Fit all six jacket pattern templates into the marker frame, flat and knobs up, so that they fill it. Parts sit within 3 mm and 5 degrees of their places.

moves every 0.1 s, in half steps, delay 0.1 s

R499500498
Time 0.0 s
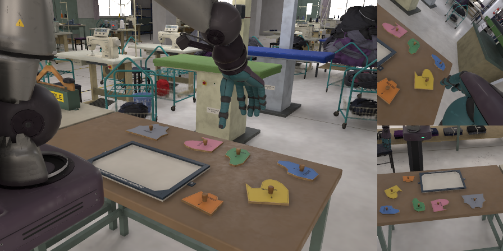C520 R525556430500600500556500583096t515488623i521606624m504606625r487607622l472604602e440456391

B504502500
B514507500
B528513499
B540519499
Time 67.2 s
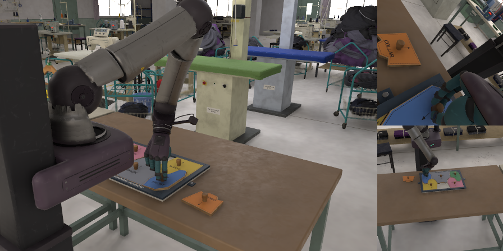C520 R478627489498600501489501401009t514531625i524553625m506557625r491541558l479538554e500503471

R499498496502500499500
R501498494
hold
hold
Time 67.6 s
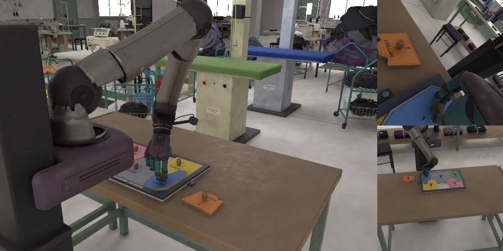C520 R478627489499600502489501401009t514531625i524553625m506557625r491541558l479538554e500504472

hold
hold
R502494492
R502488492
R502484489509500503500
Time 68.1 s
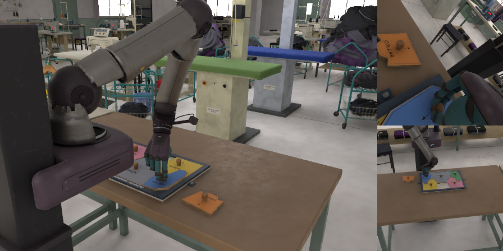C520 R478627489499600502489502401009t514531625i524553625m506557625r491541558l479538554e500503471

R502482489519498506500
R503486491519498506500
hold
hold
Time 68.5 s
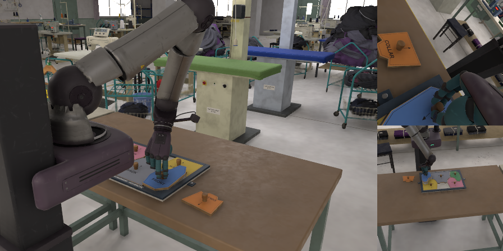C520 R478625488496599510489510401009t514532624i524554626m506558625r491541558l479538554e501499466

R499498498
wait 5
R500500500
hold
hold
R499498498
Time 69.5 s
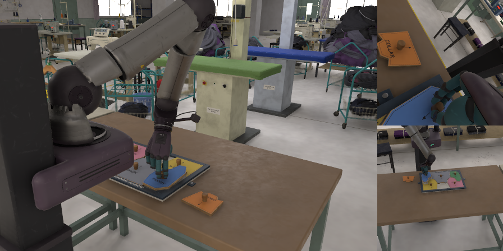C520 R478624489496599511490510401009t514533624i524555626m506558625r491541558l479538554e501499465

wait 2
R498498501496502498500
R496500505489502491500
R495500506486502490500
R496502505489500491500
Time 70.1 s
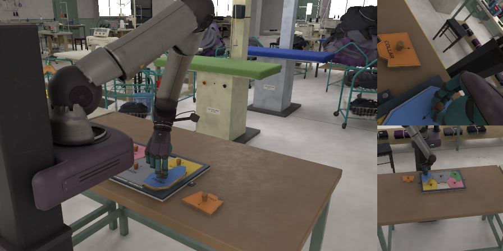C520 R478624489498600507489507401009t514533624i524555626m506558625r491541558l479538554e501499466

R498504501
R501508497
R499508496500500500500
R500508493
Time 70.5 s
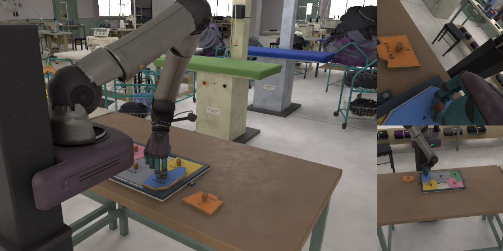C520 R478625489501600504489504401009t514533624i524555626m506558625r491541558l479538554e499501471

R500506493498500501500
R501508494495500503500
R501512494492500506500
R502514496490500507500
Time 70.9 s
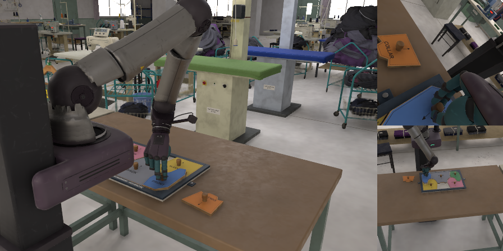C520 R478627489500600502489502401009t514532624i524554625m506557625r491541558l479538554e500502471

R502512496492500506500
R501498497500500500500
R501498494
hold
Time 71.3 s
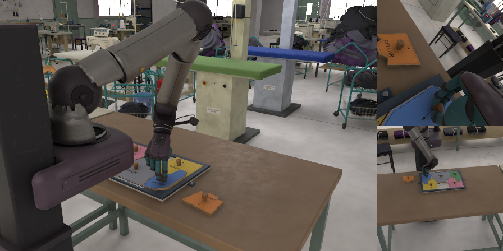C520 R478627489498600500489499401009t514531625i524553625m506557625r491541558l479538554e500505472

hold
hold
hold
R500494493
R502488492503500501500
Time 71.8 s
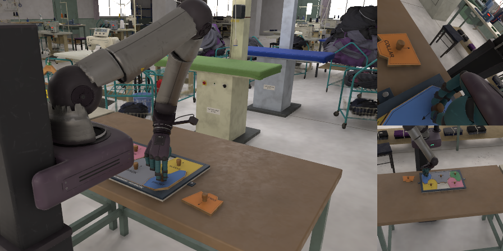C520 R478627489498600501489500401009t514531625i524553625m506557625r491541558l479538554e500504472

R503484491511500505500
R503482491519498506500
R503484491518498505500
hold
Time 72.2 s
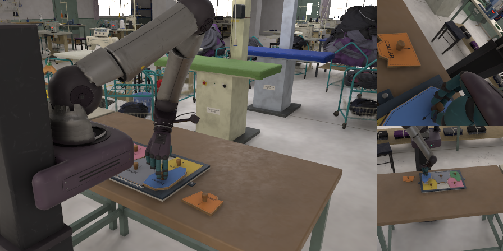C520 R478625489496600507489507401009t514532624i524554625m506558625r491541558l479538554e501501468

hold
R500498500501500502500
hold
hold
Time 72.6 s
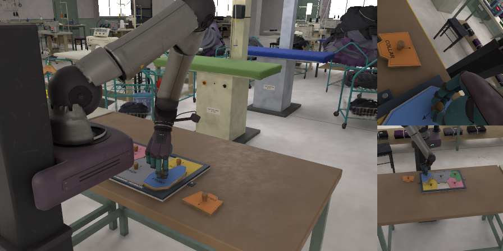C520 R478624488495599510490510401009t514533624i524554626m506558625r491541558l479538554e501499465

hold
R498500501498500497500
R496500505490502492500
R495502506489502491500
R496502505490502492500
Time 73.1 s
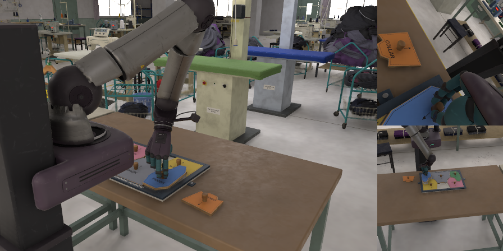C520 R478624489497600508490508401009t514533624i524554626m506558625r491541558l479538554e501499466

R498504501
R501508497499500498500
R499510496
R500508493
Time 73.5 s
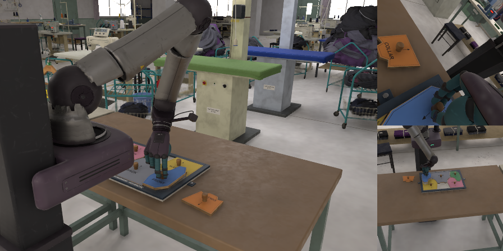C520 R478625489500600504489504401009t514533624i524554626m506558625r491541558l479538554e500501470

R500506493498500501500
R500508493495500503500
R501512494492500506500
R502514496490500507500
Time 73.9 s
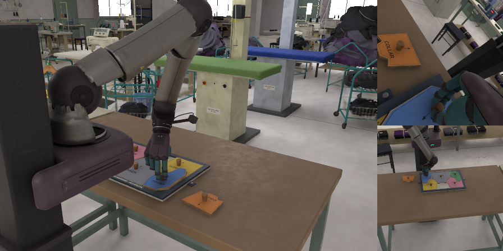C520 R478627489499600503489503401009t514532624i524554625m506557625r491541558l479538554e500502470

R502512496492500506500
R501498497502500499500
R501498494503500498500
hold
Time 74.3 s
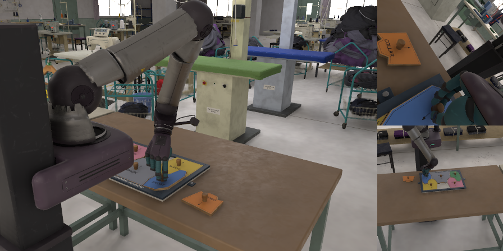C520 R478628489497600500489499401009t514531625i524553625m506556624r491541558l479538554e501505472

hold
hold
hold
R501498497498500501500
R498498501
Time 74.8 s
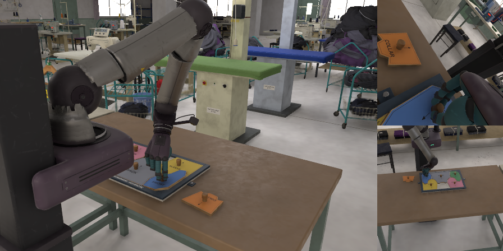C520 R478627489498600501489501401009t514531625i524553625m506557625r491541558l479538554e500504471

R498500501497500502500
R498500501
R498500501
hold
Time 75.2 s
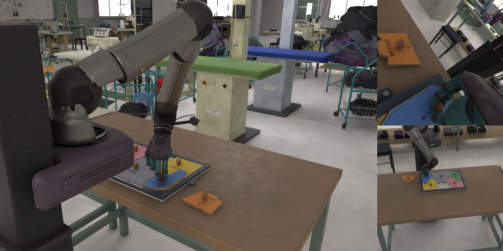C520 R478627490497600499489499401009t514532624i524554625m506557625r491541558l479538554e501505472

hold
hold
hold
R501500497499500503500
R502502496501500504500
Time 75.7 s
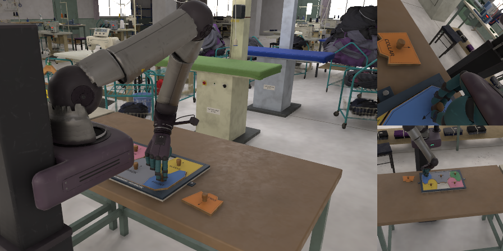C520 R478627490497600499489499401009t514532624i524554626m506558625r491541558l479538554e501505472

R502504496503500505500
R502506496503500505500
R502506496
hold
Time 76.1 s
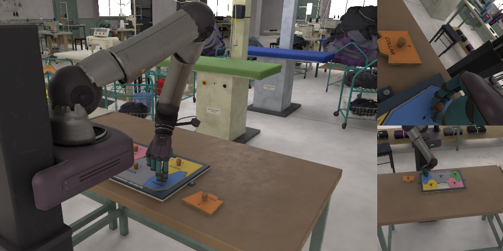C520 R478628490494600500489500401009t514532624i524554626m506558625r491541558l479538554e502506471

hold
R501500497t502513496i498494498m500495498l500500501
Rt501504499i499498499m500498499l500500501
R501498497t500499500i500501500m500501500l501500500
Rt500497500i500503500m500503500l500500499
R499496498t500495500i500505500m500505500
R499492498t501488500i500517500m500513500r500499503l500500503
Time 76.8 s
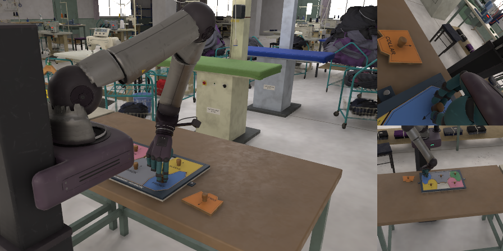C520 R478628490493600501489500401013t514530625i524556626m506560625r491541558l479538554e502506470

R499478498t501492500i500515500m500511500r500499506
R502462496t501497500i500509500m500506500
R520444484r499500504l500500502
R540436467t500501500
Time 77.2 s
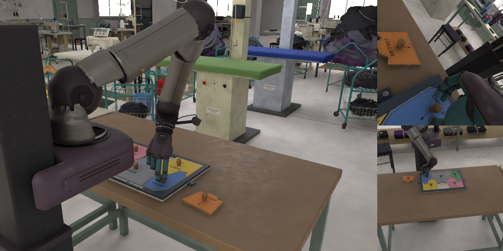C520 R478625489493600500489500401036t515521625i524571626m506572625r491540563l479538557e502504469

R570450447501500497500r500500502l500500502
R592472429498500494500r500500502
R605490420500500493500l500501501
R608498418499500491500
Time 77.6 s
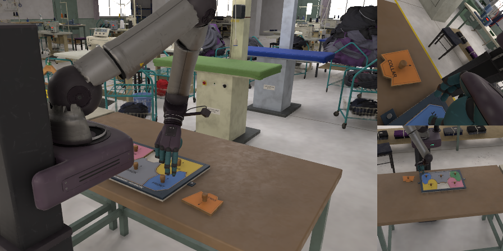C520 R488617482495600501489500401035t515522625i524571626m506571625r490540565l479538559e502495459

R603504421
R592512429498500494500
R568524448
R542532466
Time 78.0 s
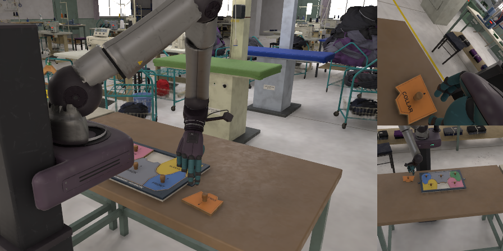C520 R504617471498600500489500401034t515522625i524571626m506571625r490540566l478539559e504493449

R520526484
hold
hold
hold
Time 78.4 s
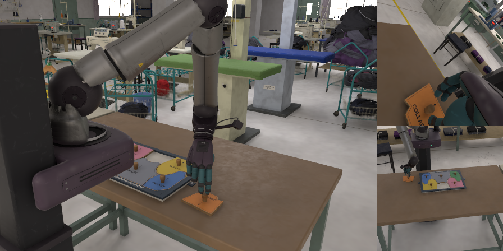C520 R511622465499600500489500401034t515522625i524571626m506571625r490540566l478539559e507496448

R499500498
hold
R499506498t500506500i499494500m500495500
R497516499
R497526499t500506500i500494500m500495500
R497534499t500505500i500494500m500495500
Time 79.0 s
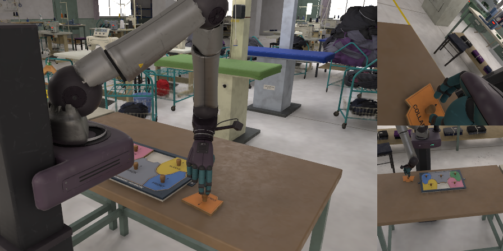C520 R511623465499600500489500401026t515526625i524567626m506568625r490540566l478539559e507497448

R499534498t500505500i500494500m500495500
R499526498t500505500i500493500m500495500
R499516498t500505500i500493500m500495500
Rt500500499i500498500m500495500
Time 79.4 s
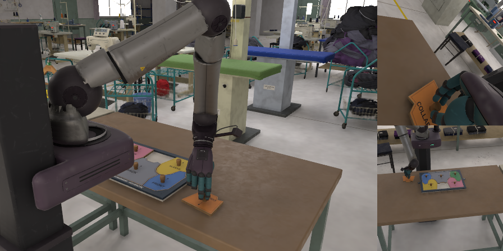C520 R511629465499600500489500401014t515532625i524560626m506562625r490540566l478539559e509501450

Rt500502499i500497499m500499500
Rt500509498i499494498m500498499r500500499
Rt501516495i498492497m500496497r500500497l501500497
Rt501517495i498491497m500494497
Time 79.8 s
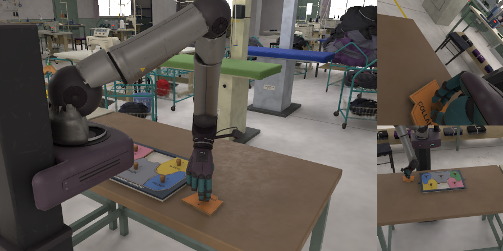C520 R511630465499600500489500401010t515533625i524557626m506559625r490540566l478539559e509502450

Rt502517495r500500497
Rm500493497r500500497l501501498
Rt501513496i498492497m500494498r500500497l501501498
Rt501512496m500495498r500500497l500500498
Rr500500497l500500498
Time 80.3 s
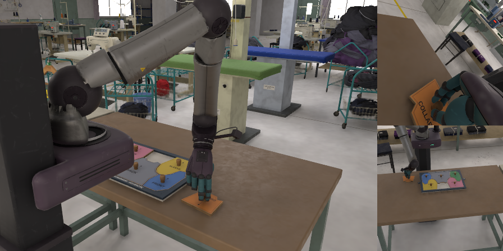C520 R511630465499600500489500401009t515534624i525557626m506559625r490540561l479540555e509502450

Ri498493497l500500498
Rr500501498l501499500
hold
hold
Rl501499501
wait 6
R499478498
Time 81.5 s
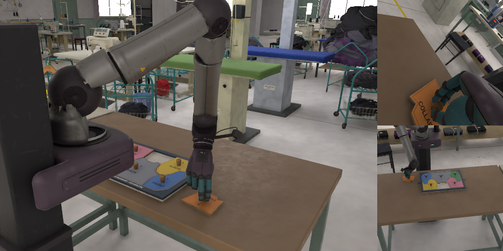C520 R511630465499600500489500401010t515534624i524557626m506559625r490541558l480538554e509502450

R498454501
R492430513502492499500
R484422526502480499500
R474440540500462500500
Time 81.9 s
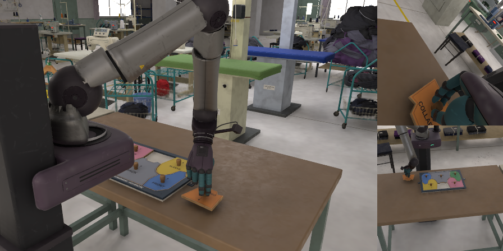C520 R511624466499600500490500400010t515534624i524557626m506559625r490541558l480538554e507497449

R468466552500444500500
R465488556500432500500
R467496554502428499500
R468498552502426499500
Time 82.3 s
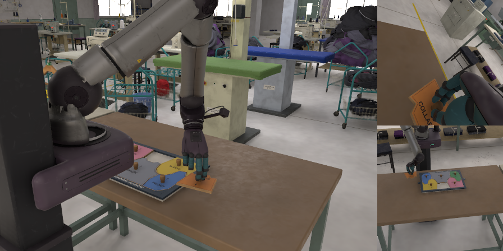C520 R506616473499600500518500402010t515534624i524557626m506559625r490541558l480538554e501491453

R468498552502426499500
R466500553502426499500
R468500552503426501500
R468500552503426501500
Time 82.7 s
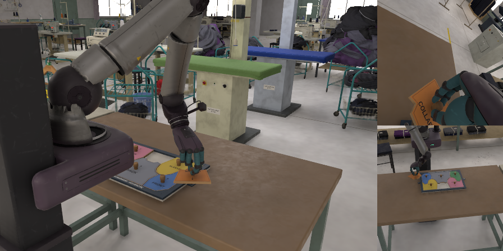C520 R501616482500600501557501418010t515534624i524557626m506559625r490541558l480538554e497490460

R468498552503426501500e482494523
R468498552503428501500e484496519
R468498552503428501500
R469498550501426502500
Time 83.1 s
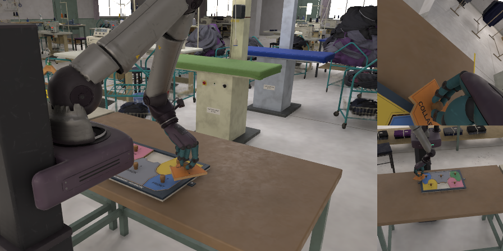C520 R496616492499600501586502450010t515534624i524557626m506559625r490541558l480538554e493488464

R468498552501426502500
R470498552500426500500
R469498550503426501500
R468498552503426501500
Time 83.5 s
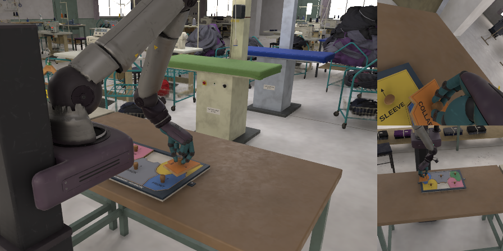C520 R491616501497600501599503490010t515534624i524557626m506559625r490541558l480538554e491487467

R468498552501426502500e501498497
R468500552501428502500
R470500552501428502500
R469500550501426502500
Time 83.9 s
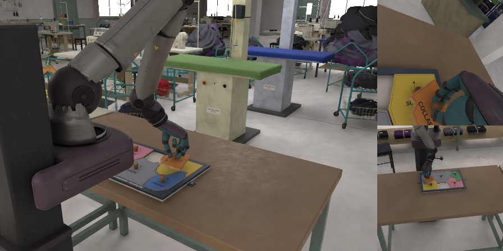C520 R485616510497600500594503533010t515534624i524557626m506559625r490541558l480538554e490486467

R469498550501426502500
R469498550501426502500
R470498552501426502500e511504488
R470498552501426502500e512506489
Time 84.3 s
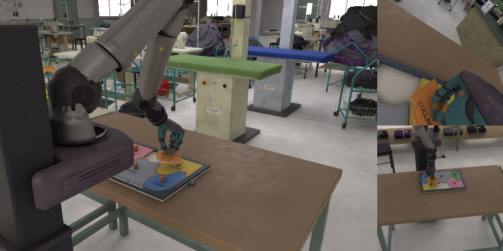C520 R480617519496600498572504569010t515534624i524557626m506559625r490541558l480538554e490486466

R470498552501426502500e512508492
R469496553501428502500e509508499
R469500553499428503500e509512506
R465510558499434503500
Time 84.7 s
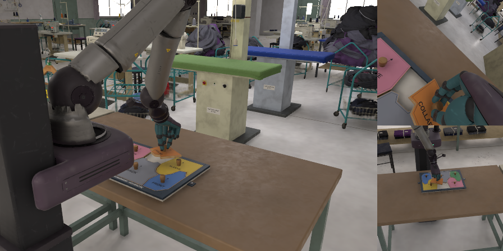C520 R475616528497600496537505593010t515534624i524557626m506559625r490541558l480538554e491487465

R465524558499444503500
R472536544501462502500
R485542525
R494532509
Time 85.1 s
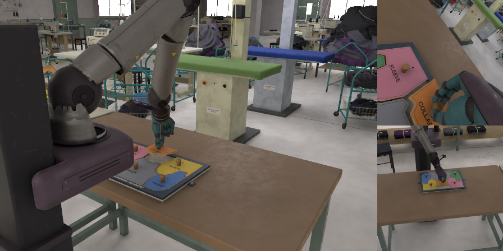C520 R469620537497600494504506600010t515534624i524557626m506559625r490541558l480538554e492492470

hold
hold
R501500497
hold
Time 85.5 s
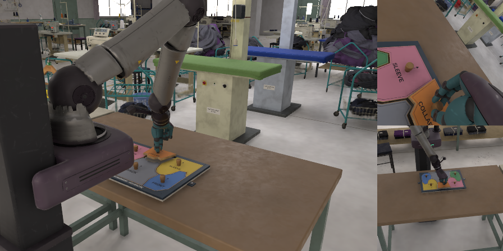C520 R469624538497600495500505600010t515534624i524557626m506559625r490541558l480538554e495496472

hold
hold
hold
R498500497499502498500
R498502497498504497500
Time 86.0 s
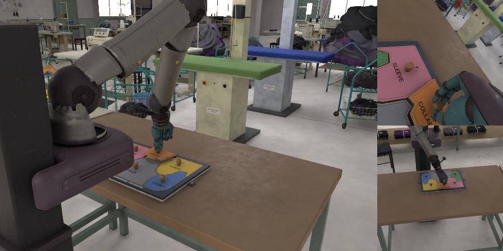C520 R469624538497600495501505600010t515534624i524557626m506559625r490541558l480538554e495496472

R498506497
R501510497
R502508499
R504506502502500499500
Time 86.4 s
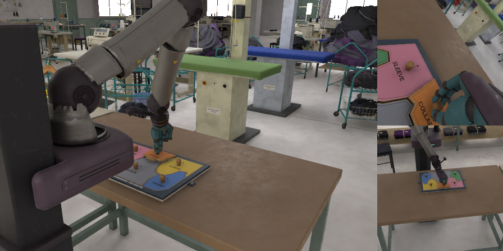C520 R469626538498600494502506600010t515534624i524557626m506559625r490541558l480538554e494496473

R503506501505500497500
R499510498508500494500
R498510494510500493500
R499510496508500494500
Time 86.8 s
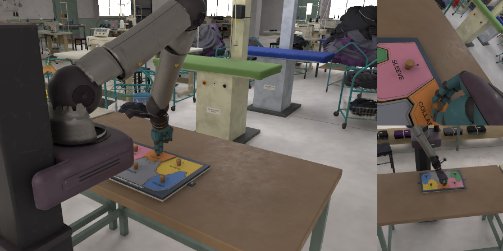C520 R469627538500600496502504600010t515534624i524557625m506559625r490541558l480538554e496499473

R498506497
R499504498503502498500
hold
hold
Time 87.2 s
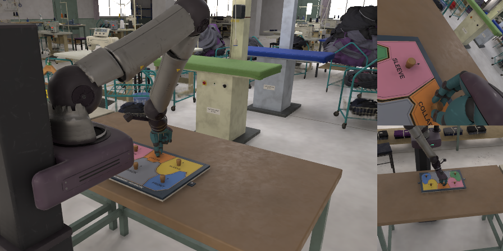C520 R469628538503600500503500600010t515533624i524557625m506559625r490541558l480538554e498502472

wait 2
Rt501506498i499497499m500498499l500500501
R501498497t501500500i500500501m500499500l500500501
Rt500498500i500502500m500502500l501500500
R501496497t500496500i500504500m500505500l501500500
R499496498t500490500i501513500m500511500r500500502l500500501
R499492498t500479500i500524499m500522500l500500502
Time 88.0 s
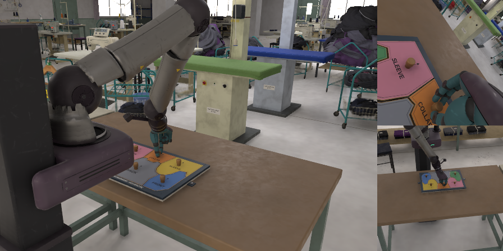C520 R469628538503600500503500600015t515531625i524559626m506561625r490541558l480538554e499502472

R499480498t500481500i499522499m500520500r499501504
R501464497m500512500r500500504l500500502
R501436497i500504500r500500504
R499410498t500499500r500500502l500500502
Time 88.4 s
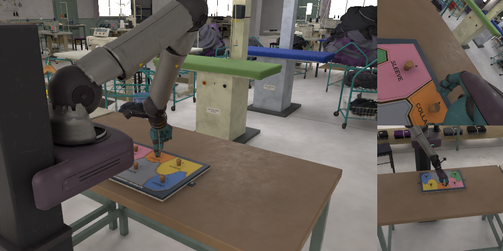C520 R469624538503600500503500600060t515510625i524584625m506584625r490541563l479538557e497499472

R499388498r500500502
R499378498r500500502l500501501
R499380498l500501501
R499390498
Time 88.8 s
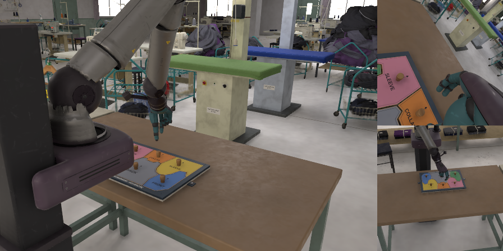C520 R469606538503600500503500600060t515509625i524584625m506584625r490541565l478538559e486483466

R499412498
R499434498
R501460497
R502480499
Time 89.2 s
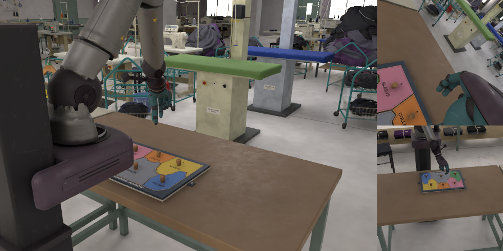C520 R469592538503600500503500600060t515509625i524584625m506584625r490541566l478539559e472470459

hold
hold
hold
hold
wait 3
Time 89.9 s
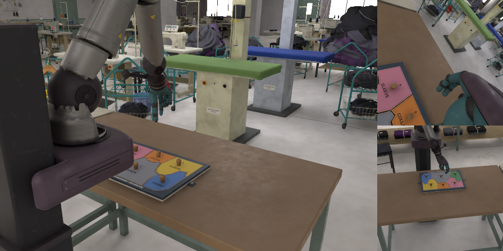C520 R469591538503600500503500600060t515509625i524584625m506584625r490541566l478539559e469468458

R502498496
hold
hold
hold
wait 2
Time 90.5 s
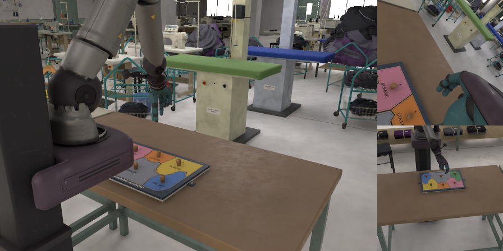C520 R469591538503600500503500600060t515509625i524584625m506584625r490541566l478539559e469468458

hold
hold
hold
hold
